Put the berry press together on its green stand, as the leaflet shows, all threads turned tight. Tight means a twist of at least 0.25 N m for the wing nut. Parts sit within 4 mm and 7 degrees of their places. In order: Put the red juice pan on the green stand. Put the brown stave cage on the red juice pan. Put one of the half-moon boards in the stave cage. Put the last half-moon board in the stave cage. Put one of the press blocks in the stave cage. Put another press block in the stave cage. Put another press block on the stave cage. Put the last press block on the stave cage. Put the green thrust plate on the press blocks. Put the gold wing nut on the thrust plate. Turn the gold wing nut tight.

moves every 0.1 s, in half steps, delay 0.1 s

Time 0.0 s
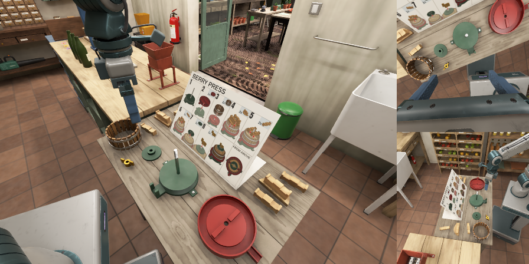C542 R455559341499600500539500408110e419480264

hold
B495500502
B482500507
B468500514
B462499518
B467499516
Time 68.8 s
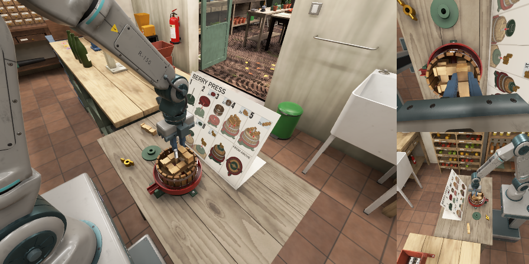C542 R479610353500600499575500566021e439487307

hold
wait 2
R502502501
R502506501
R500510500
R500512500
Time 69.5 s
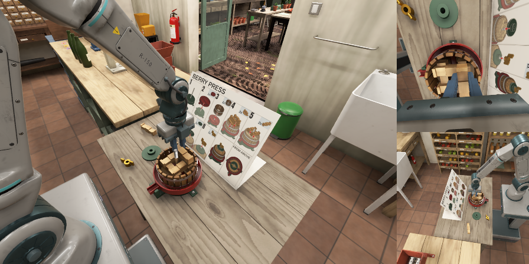C542 R479611353500600499575500566021e440488308

R500512500502498501500
R500512500
R500508497500500500500
hold
R500500500
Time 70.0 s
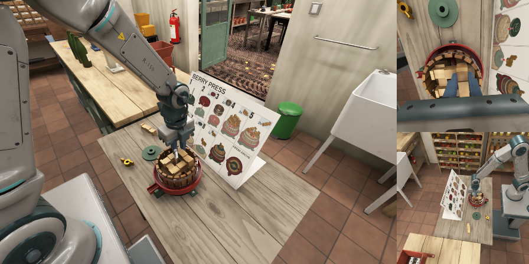C542 R479614353500600500574500567021e441489309

hold
R500500500500500500510
R500500500500500500506
hold
hold
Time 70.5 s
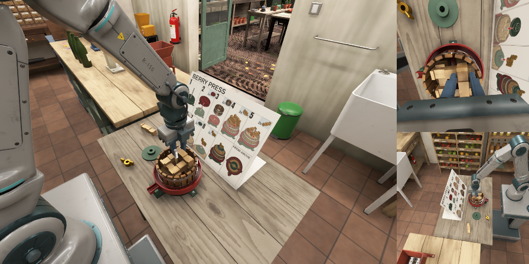C542 R479614353500600500575500567027e441489309

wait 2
R499482502
R498462503
R491458509500498500500
R482466522
R464476548500496500500
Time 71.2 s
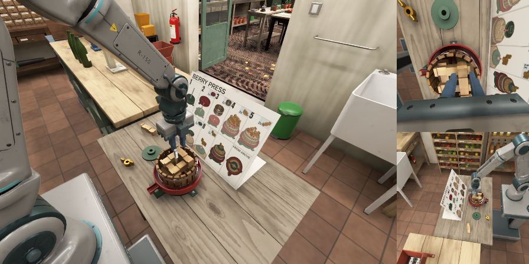C542 R479608354500600500574500567027e439487306

R445482571500494500515
R431492584499492502500e478510538
R430502590500492500500
R430510590500492500500
R431512588500494500500
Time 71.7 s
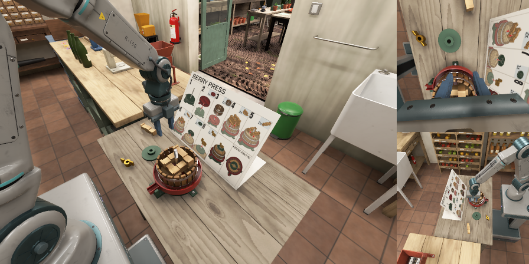C542 R465605372500600499570501571042e434489313

R429512587502494501500
R429514587502492501500
R431516588500492500500
R432522587500492500500
R433534585502494501500
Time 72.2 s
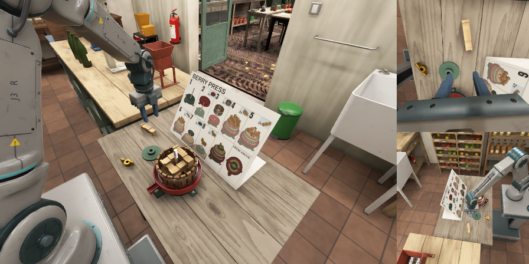C542 R446608395500600499565501576042e430496328

R439546577502494501500e474552565
R454560558500494500500
R470566540
R486556520502498501500
R495540507
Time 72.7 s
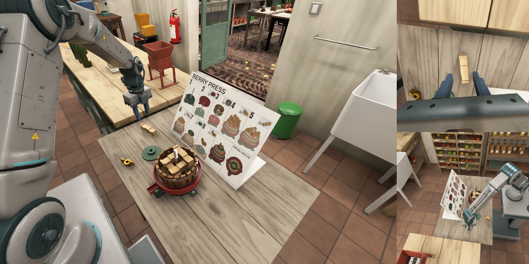C542 R432622413500600498561501579042e424510344

R501520498
R501508498
hold
hold
hold
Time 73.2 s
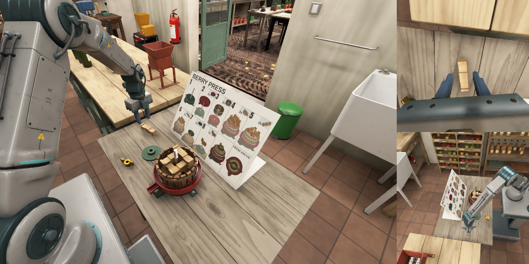C542 R432627414499600499561501579042e425512347

hold
R501516498
R501534498501500498500
R500544500
R499542502
R500532500
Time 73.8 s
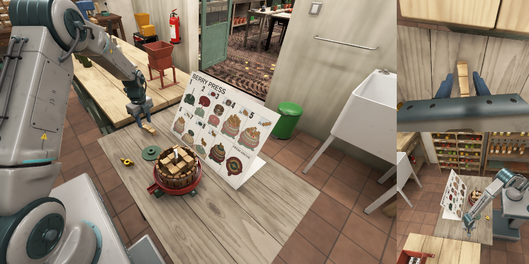C542 R432634414500600500561500579042e425515349

R501522498
R500510500
hold
R500500500
R501500498500500500460
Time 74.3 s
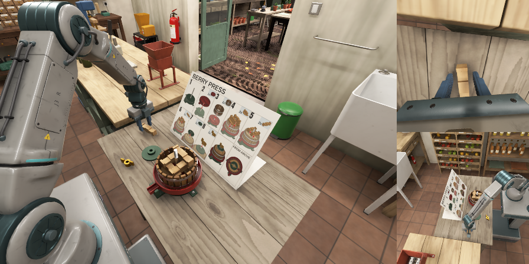C542 R432638414500600500561500579042e425518351

R500500500500500500460
R500500500500500500460
hold
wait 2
R501476498
R501452496
